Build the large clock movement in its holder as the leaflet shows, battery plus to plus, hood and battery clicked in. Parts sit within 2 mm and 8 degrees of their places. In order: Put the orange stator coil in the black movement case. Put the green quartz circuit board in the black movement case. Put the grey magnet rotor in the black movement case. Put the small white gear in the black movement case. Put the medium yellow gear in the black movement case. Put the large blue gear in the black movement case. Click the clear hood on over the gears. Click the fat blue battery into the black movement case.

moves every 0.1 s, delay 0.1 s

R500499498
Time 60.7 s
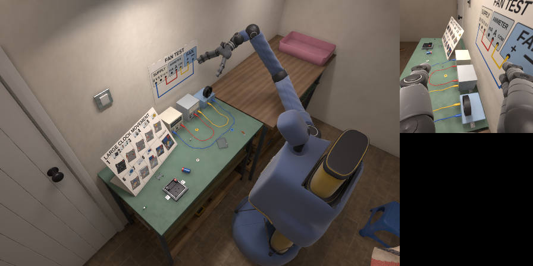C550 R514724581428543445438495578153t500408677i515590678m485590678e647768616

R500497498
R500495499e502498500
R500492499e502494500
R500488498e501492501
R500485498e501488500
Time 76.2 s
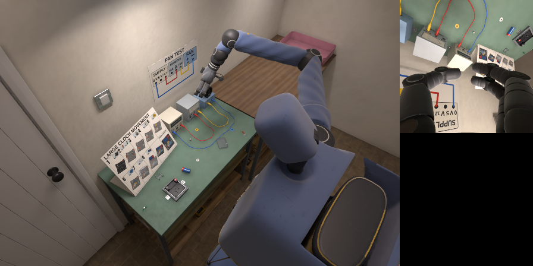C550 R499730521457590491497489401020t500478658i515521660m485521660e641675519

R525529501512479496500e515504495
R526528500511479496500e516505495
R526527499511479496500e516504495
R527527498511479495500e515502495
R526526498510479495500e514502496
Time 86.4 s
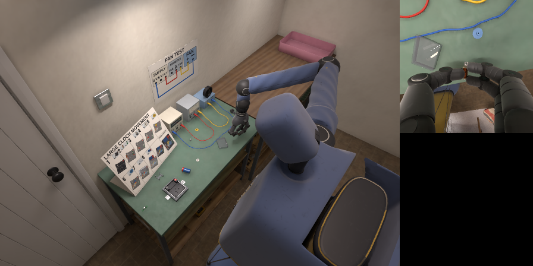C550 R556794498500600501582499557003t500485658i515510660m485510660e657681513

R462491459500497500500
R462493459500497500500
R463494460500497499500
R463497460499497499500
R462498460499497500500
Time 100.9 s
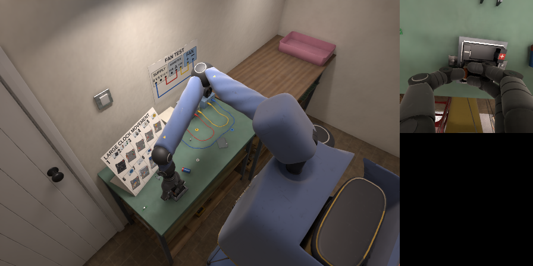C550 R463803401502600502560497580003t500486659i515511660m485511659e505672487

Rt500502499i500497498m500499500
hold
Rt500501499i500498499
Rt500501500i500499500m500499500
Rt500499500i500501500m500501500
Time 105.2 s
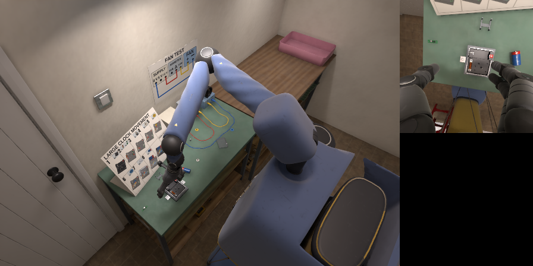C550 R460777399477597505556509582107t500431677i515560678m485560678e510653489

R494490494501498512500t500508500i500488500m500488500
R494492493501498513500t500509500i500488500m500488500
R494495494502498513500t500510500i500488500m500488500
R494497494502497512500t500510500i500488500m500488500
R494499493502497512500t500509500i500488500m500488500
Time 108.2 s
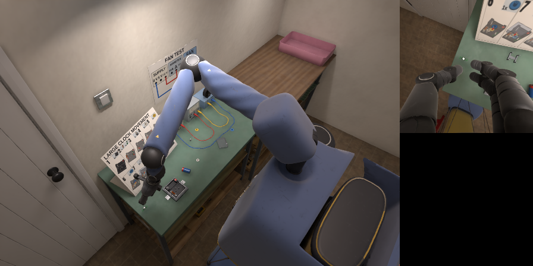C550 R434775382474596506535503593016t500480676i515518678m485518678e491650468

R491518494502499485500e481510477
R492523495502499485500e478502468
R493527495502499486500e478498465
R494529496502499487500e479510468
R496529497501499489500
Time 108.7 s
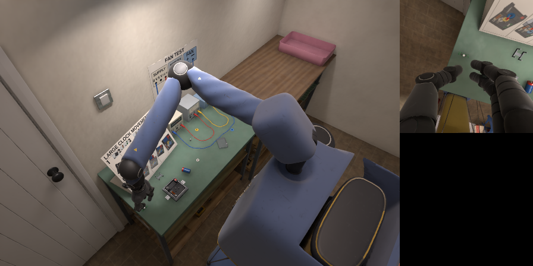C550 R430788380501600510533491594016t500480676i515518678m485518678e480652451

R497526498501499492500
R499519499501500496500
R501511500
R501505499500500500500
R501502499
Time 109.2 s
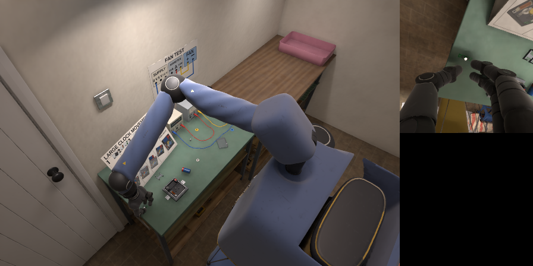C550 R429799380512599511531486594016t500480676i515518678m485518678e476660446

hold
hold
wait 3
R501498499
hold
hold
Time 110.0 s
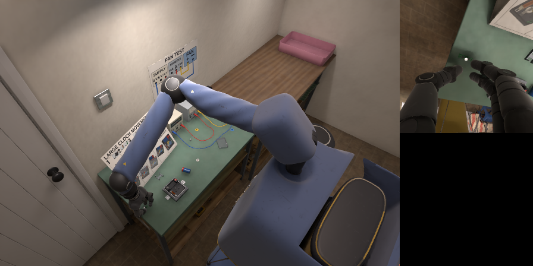C550 R429799379512599511531486594016t500480676i515518678m485518678e476660446

hold
R498501501
R496503502
R495505502500499500500
R495505502
R498506501
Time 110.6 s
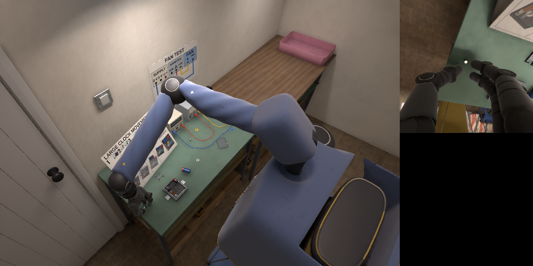C550 R427801380512599511530486594016t500480676i515518678m485518678e475661445

R500506500500500501500
R501506500
R501506500
R500504499
hold
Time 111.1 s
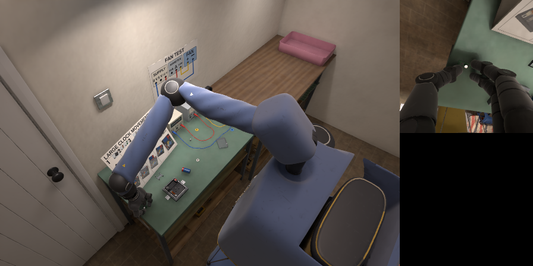C550 R427804381511599510530487595015t500481676i515518678m485518678e475663445

Rt500498501
R501502500
Rt500497501
Rt500497502
hold
R500501500t500496502
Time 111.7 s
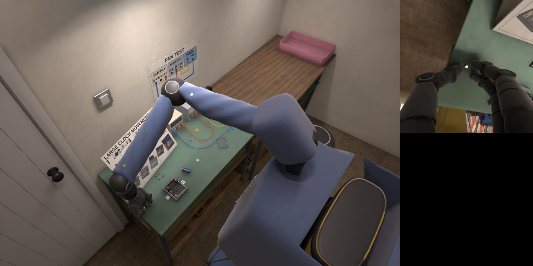C550 R427804381511599510530487595015t500481676i515518678m485518678e475663446

R500500500t500501501i500496500m500496500
Rt500504501i500495500m500495500
Rt500505500i500495500m500495500
R501500499t500505500i500495500m500495500
Rt500505500i500495500m500495500
Rt500505500i500495500m500495500
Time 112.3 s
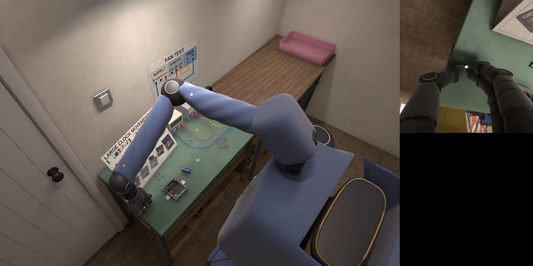C550 R427804381511599510530487595002t500487677i515512678m485512678e475663446

Rt500505500i500495500m500495500
Rt500502499i500497499m500498499
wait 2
Rt500504499i500496499m500499500
hold
R501498500
R501496500
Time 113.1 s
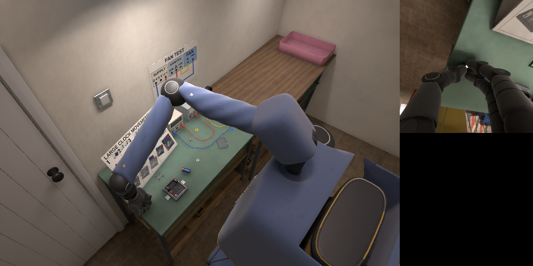C550 R427804381511599510530487594000t500490677i515510679m485507677e475663445

R500494499
R500493499i500495498m500499500
R501491499t500502499i500497499
R501490499
R501490500
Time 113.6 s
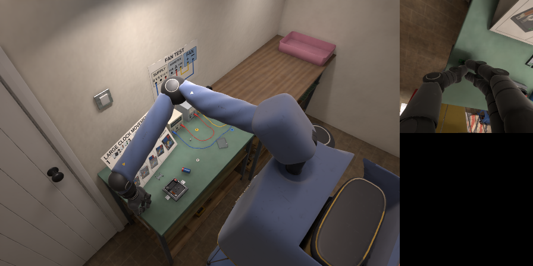C550 R427801381511599510530487594000t500492676i515506678m485507678e476661446

R501491500
R500494499
hold
hold
hold
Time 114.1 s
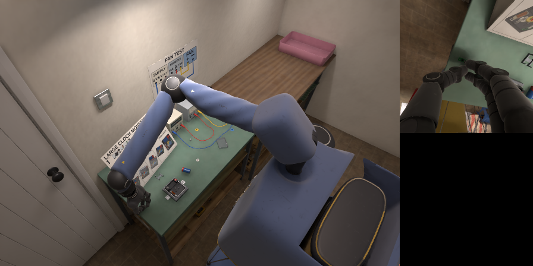C550 R427798381511599511530487594000t500492676i515506678m485507678e476659446

Rt500501500i500500499
Rt500495500i500505500m500505500
Rt500490500i500510500m500510500
Rt500489501i500511501m500511501
hold
Rt500496500m500504500
hold
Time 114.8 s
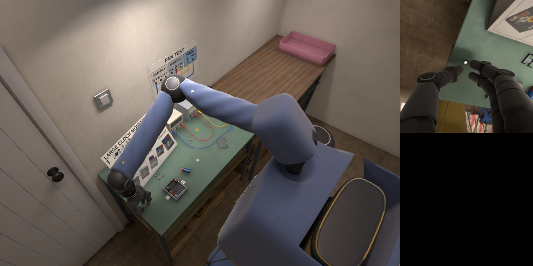C550 R427798381511599511530487594014t500481677i515517678m485517678e476659446

hold
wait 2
R501502500
R501504500
R501506500500499500500
R501507500
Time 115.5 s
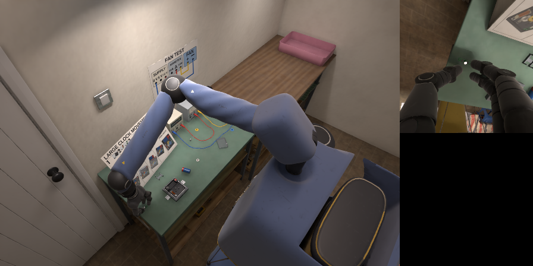C550 R427800381511599510530487595016t500480676i515518678m485518678e476661446

R501507500
R500507500
R500506500
R501506499
R501504499
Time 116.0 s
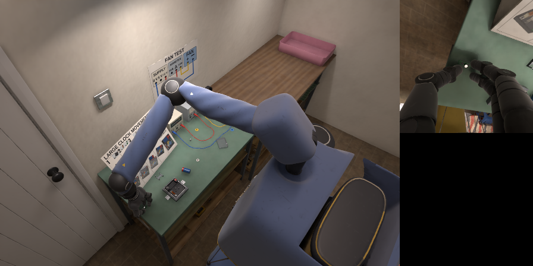C550 R427804381511599511529487595016t500480676i515518678m485518678e475663446

Rt500499501
R501502500
hold
Rt500498502
hold
Rt500497502
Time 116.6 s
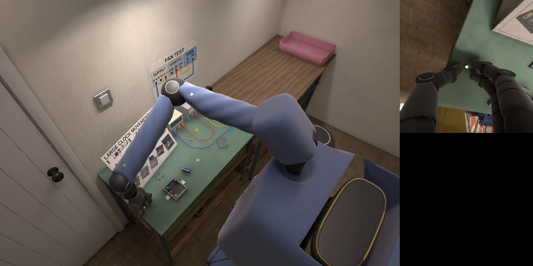C550 R427804381511599510529487595014t500482676i515518678m485518678e475663446

R501501500
R501500500t500503501i500495500m500496500
Rt500505500
Rt500506500i500494500m500496501
Rt500506499i500494499m500496500
Rt500505500i500494500m500495500
Rt500505500i500494500m500494500
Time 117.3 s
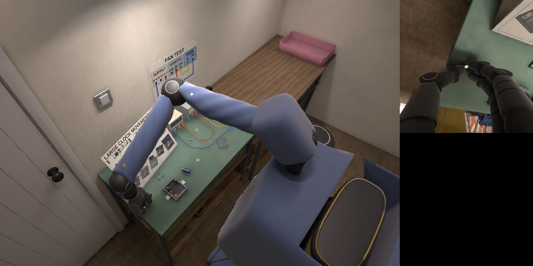C550 R427804381511599510529487595002t500488676i515511678m485513678e475663446

Rt500499500i500500499m500495500
Rt500501500i500498499m500499500
Rt500503498i500496498m500500499
Rm500500499
hold
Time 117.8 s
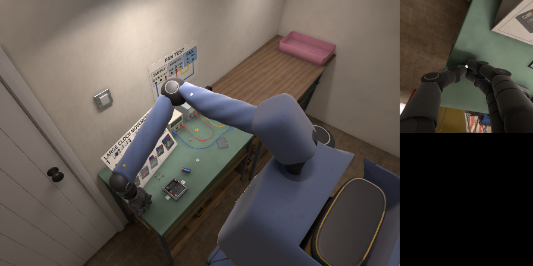C550 R427804381511599510529487595000t500489676i515510678m485509678e475663446

Rt500503499
hold
hold
R500500499
R500501499
R501502499
R501503500
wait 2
R501501500
R501499500
R501498500
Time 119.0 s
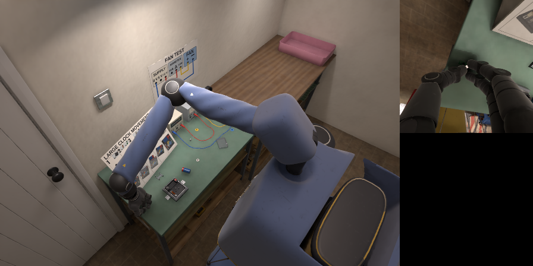C550 R427805381511599510529487595000t500490676i515511678m485509677e475664446

R501496499
R501494499
R501492499
R500490499
R500489499
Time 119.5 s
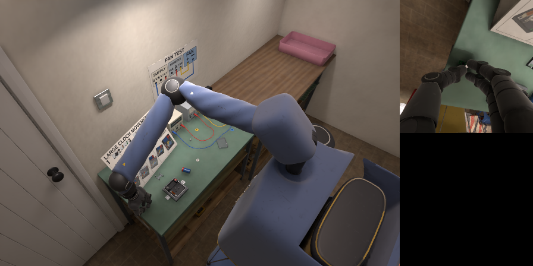C550 R427802381511599510529487595000t500490676i515510678m485509677e476662446

R501490500
R501491500
hold
hold
hold
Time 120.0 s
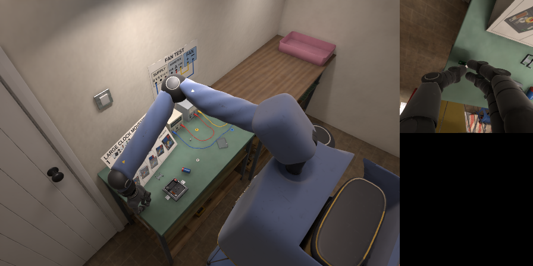C550 R427799381511599511529487595000t500490676i515510678m485509677e476659447

hold
R501497499500501500500
R502496500500502500500
R504493502500505500500
R507490503499509501500
R511489506499514502500
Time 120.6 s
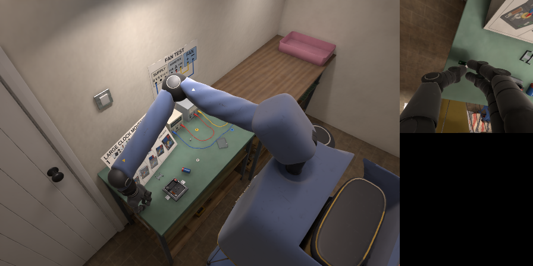C550 R428796382512599510535487593000t500490676i515510678m485509677e477659448

R514489509500517502500
R516489510500519501500
R519490511499519501500e515489521
R520492512499519501500e515481518
R520493512499519501500e516489520
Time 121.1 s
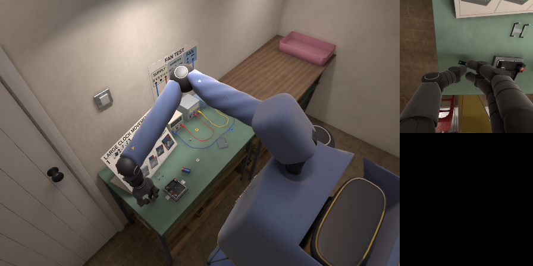C550 R437791388510599504566490574000t500490676i515510678m485509677e485654461

R519495512499519501500e518503526
R519496513499520500500e520508529
R520497512499519500500
R520499512500519500500
R519499511500519500500
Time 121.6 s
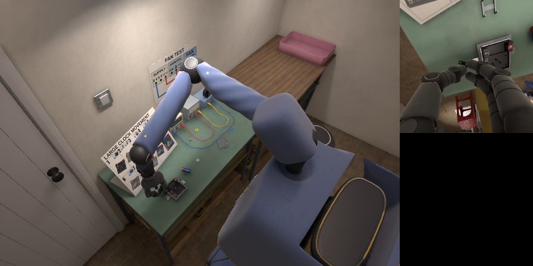C550 R448789395510600499589492545000t500490676i515510678m485509677e496656476

R519499511499519499500
R520499511499519499500
R520500512499519499500
R520500512499519499500
R519501512499519499500
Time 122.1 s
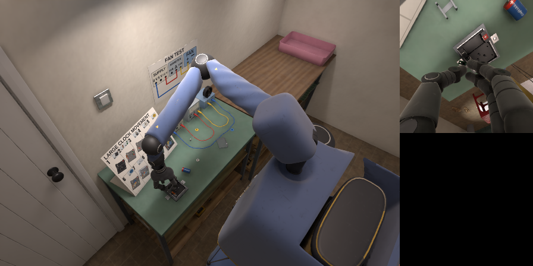C550 R459789402510599494599491511000t500490676i515510678m485509677e508661489

R519502511500519498500e521508519
R519503510500519498500e521509518
R516504509499519498500e522511518
R514505509499518498500e521511517
R512505507500515499500e517510513
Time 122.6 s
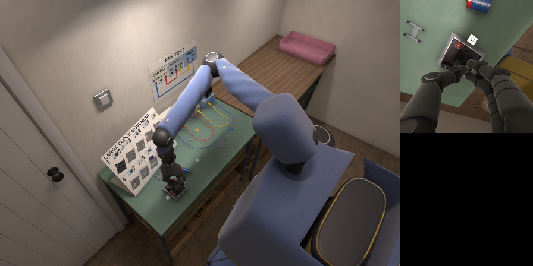C550 R468792409509599489596488475000t500490676i515510678m485509677e519666498

R509506505500512499500e514509511
R506506502500508499500
R503504501500505499500
R502502500
R501501499
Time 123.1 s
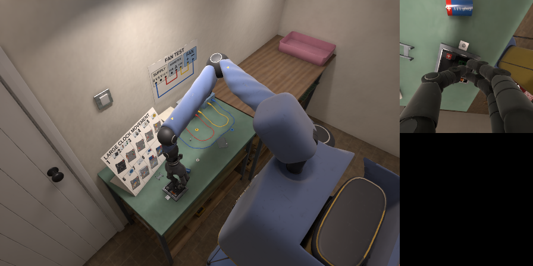C550 R471795411509599487592487462000t500490676i515510678m485509677e523669501

R500500499
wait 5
R500499498
hold
hold
hold
R500501499
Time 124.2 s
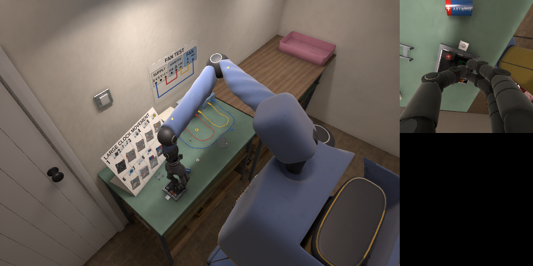C550 R471795410509599487592487462000t500490676i515510678m485509677e523669501

R501504499500501500500
R501504499
R501503499
R500502499
R500502499
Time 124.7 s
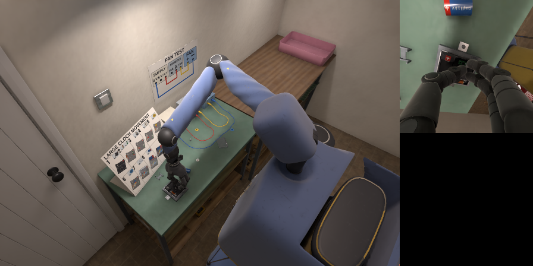C550 R471797411509599487591487461000t500490676i515510678m485509677e523671501

R500502498
R500502498
R500501499
R500502499
hold
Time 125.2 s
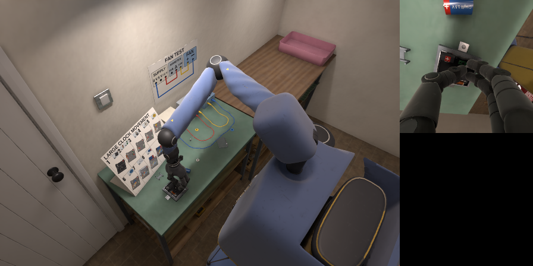C550 R471798410509599487591486462000t500490676i515510678m485509677e523672501

hold
R500500499
R501498499
R501497499
R500496499
hold
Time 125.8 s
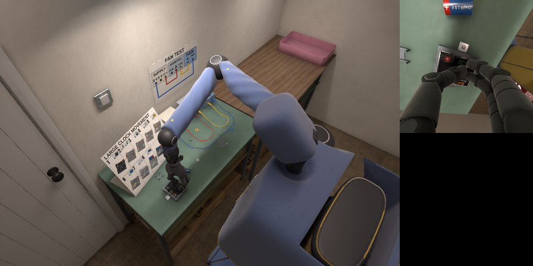C550 R471797411509599487591487461000t500490676i515510678m485509677e523671501

hold
hold
R501499499500498500500
R501499499500497500500
hold
hold
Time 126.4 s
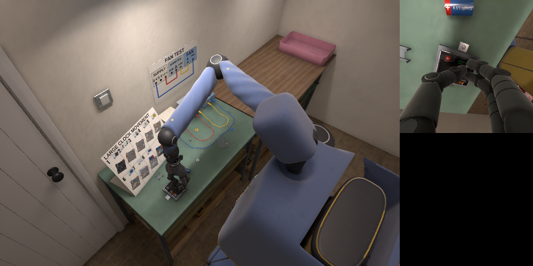C550 R471797411509599487592487464000t500490676i515510678m485509677e523671501

R500499499500499500500
R500500500
R500501500501499500500
R500501499
R500501498
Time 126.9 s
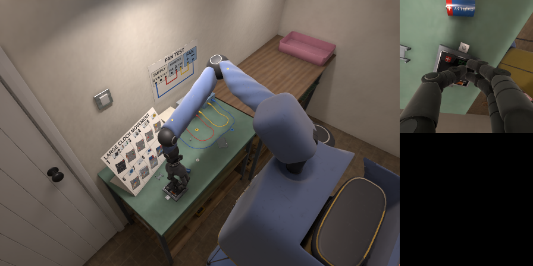C550 R471798411510599488593487465000t500490676i515510678m485509677e523671501

hold
R500501499
R500501499
hold
hold
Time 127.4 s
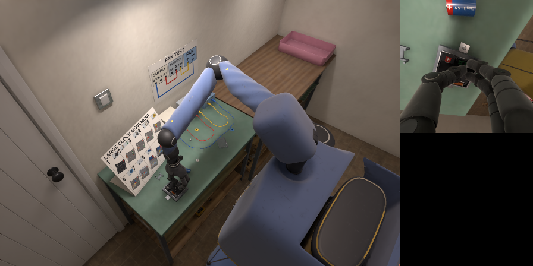C550 R471799411510599488593487465000t500490676i515510678m485509677e522672501

Rt500501500i500498500
Rt500499500i500499500
Rt500498500i500502500m500502500
Rt500497500i500503500m500503500
Rt500497500i500504500m500504500
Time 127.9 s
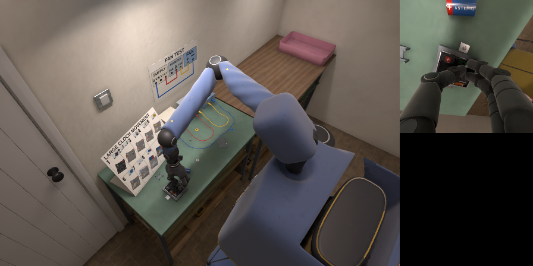C550 R471799411510599488593487465000t500488676i515511678m485510677e522672501

hold
Ri500503500
hold
Ri500501500
Rt500499500
Rm500501501
hold
Ri500499500
R500498499
R500495499
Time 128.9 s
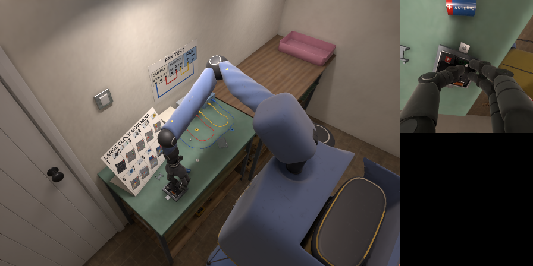C550 R471799411510599488593487465007t500485677i515515678m485514678e523672501

R500488499500500501500
R501481499
R502476502501500504500
R502473505503500508500e517478509
R503473511505501512500t500496500i500504500m500504500
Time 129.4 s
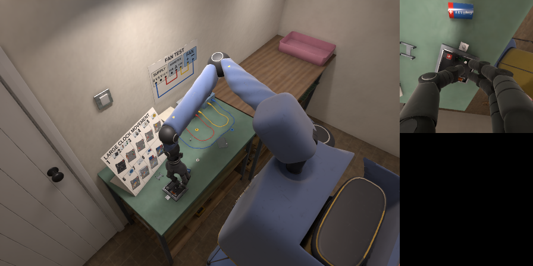C550 R472790412505599489593492465007t500485677i515514678m485514678e527664503

R504476517506501514500
R505480522507501514500
R505483526508501514500
R506487529509501515500
R506490531509501515500
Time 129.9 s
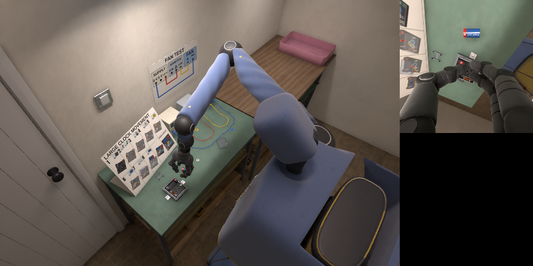C550 R473780423481598500592517464014t500481677i515517678m485518678e540657509

R506494531510502514500e532501514
R506497531511502514500e527504511
R505499530511501513500
R505500531511502511500
R505500532510502508500
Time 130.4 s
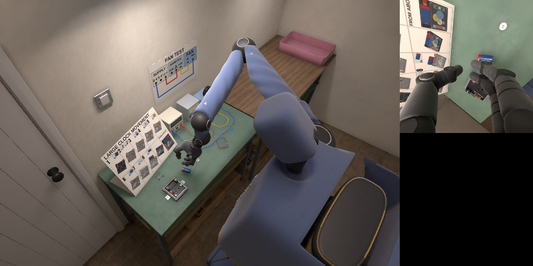C550 R476777443455587519581549468015t500481677i515518678m485518678e558659517

R505500532507502504500
R505499532504502500500
R504499532501501495500e535498508
R503499532498501491500e533492506
R502498533494501487500
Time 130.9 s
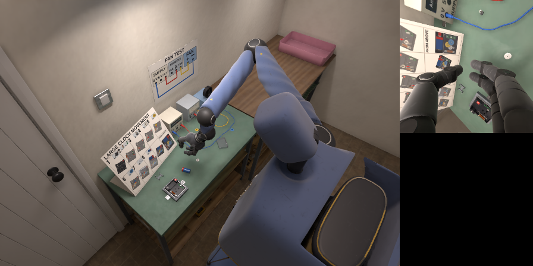C550 R478777460454584527579553470015t500481677i515518678m485518678e571661521

R502499533492501485500
R502502533491501485500
R503507533490501486500
R503510534490501486500
R502514532490500486500e499503501
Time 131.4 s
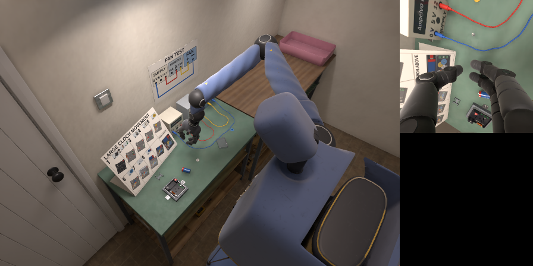C550 R480780480480597513590523463015t500481677i515518678m485518678e582658523

R501518527489500487500e489506499
R501521522489501487500
R501524518489500488500
R500524513491500490500
R500521508494500493500
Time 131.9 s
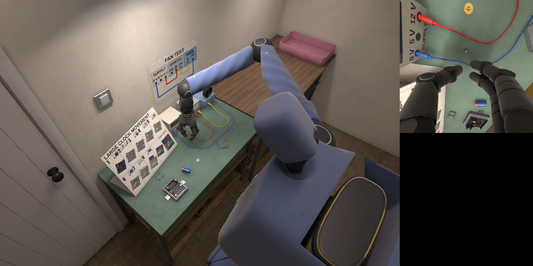C550 R481792493504600491592493461015t500481677i515518678m485518678e574663522

R501515503497500496500
R501508500
R501504499
hold
hold
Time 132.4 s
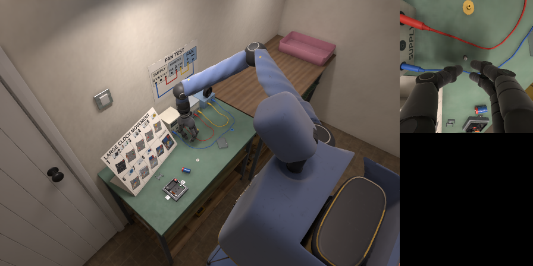C550 R481799495509599487591486462015t500481677i515518678m485518678e571667521

hold
R501500501
R502502503
R503504504501500500500
R503504503
R502504501
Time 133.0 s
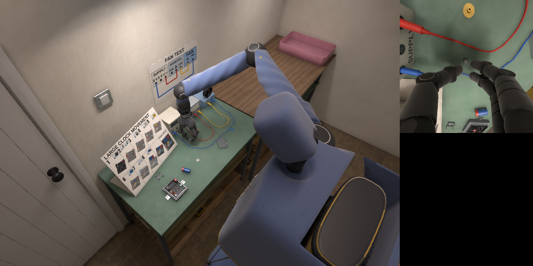C550 R482801497509599488591487462015t500481677i515518678m485518678e571668522

R500504500
R500504499
R500504498
R500505498
R500504499
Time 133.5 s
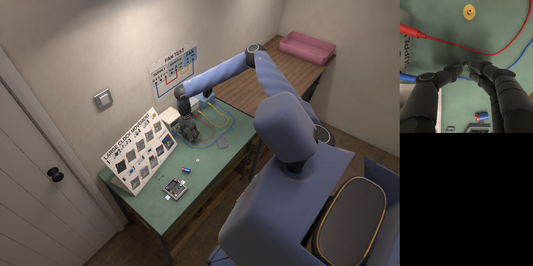C550 R482803497509599488591487461015t500481677i515518678m485518678e571669522

R500503499
hold
hold
R502500498t500498501
R502499498t500502501i500495500m500495500
R502499499t500504501i500494500m500494500
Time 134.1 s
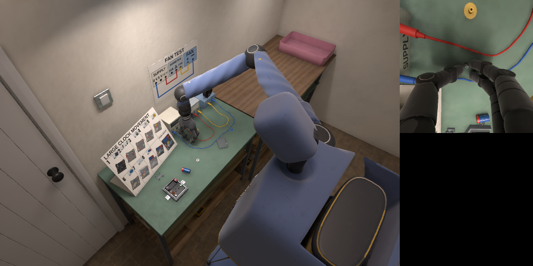C550 R482804497509599488591487461014t500481676i515518678m485518678e571670522

Rt500505500e497499499
Rt500505500i500494500m500494500
Rt500505500i500494500m500494500
Rt500505500
Rt500501499i500498499m500499499
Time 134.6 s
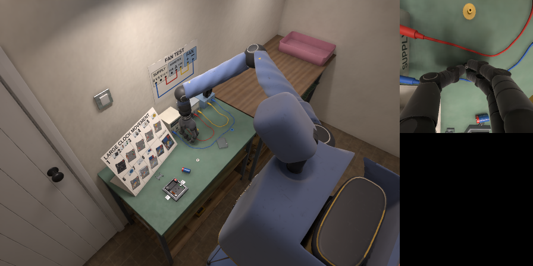C550 R482804497509599488591487461000t500488677i515510679m485509679e571669522

Rt500501499m500500499
hold
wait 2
R500497498
R500496498
R500494499
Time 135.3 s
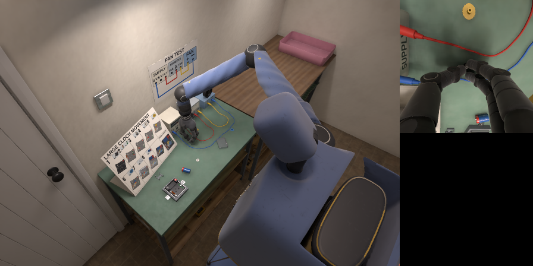C550 R482804497509599488591487461000t500488676i515510678m485508678e571669522

R500492499
R500490499
R500489498
R500489498
R500491499
